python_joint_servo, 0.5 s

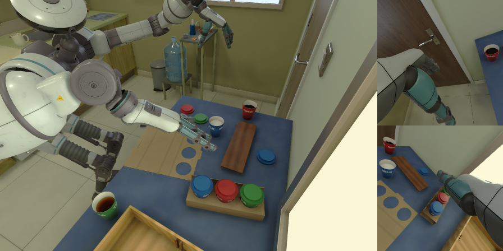R joints 42 103 11 114 92 -67 28, 641 -495 218, 0 0 -100, 100 0 0, 33, tips 74 127 92, 38 174 123, 6 187 130. L joints 128 39 -61 99 64 -98 51, 820 145 265, 0 0 -100, -100 0 0, 119, tips 22 14 152, 30 -130 154, 6 -130 154. Torso joints 283. Camera 725 -859 631, -4 74 -67, 100 3 -3
right.servo_j([0.732, 1.790, 0.190, 1.993, 1.599, -1.166, 0.495])
right.gripper.move(0.033)
right.move_thumb(0.074, 0.127, 0.092)
right.move_index(0.038, 0.174, 0.123)
right.move_middle(0.006, 0.187, 0.130)
left.servo_j([2.230, 0.679, -1.073, 1.719, 1.118, -1.709, 0.890])
left.gripper.move(0.119)
left.move_thumb(0.022, 0.014, 0.152)
left.move_index(0.030, -0.130, 0.154)
left.move_middle(0.006, -0.130, 0.154)
torso.move(0.283)

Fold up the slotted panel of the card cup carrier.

right.servo_j([0.791, 1.964, 0.009, 1.992, 1.718, -0.981, 0.476])
right.gripper.move(0.032)
right.move_thumb(0.073, 0.128, 0.092)
right.move_index(0.038, 0.178, 0.119)
right.move_middle(0.006, 0.189, 0.125)
left.servo_j([2.233, 0.678, -1.072, 1.718, 1.119, -1.710, 0.889])
torso.move(0.282)
